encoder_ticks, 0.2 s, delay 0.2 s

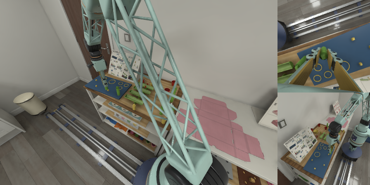R joints -17 38 93 0 50 -86, 814 244 135, 0 0 -100, 97 23 0, 26. Torso joints 31. Base. Head -20 43. Camera 57 182 666, 69 -25 -68, -34 -94 0
1851,2479,3100,2046,2613,1070,26,31,0,0,2048,1821,2538

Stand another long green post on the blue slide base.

1859,2498,3081,2041,2618,1064,21,31,0,0,2048,1821,2538
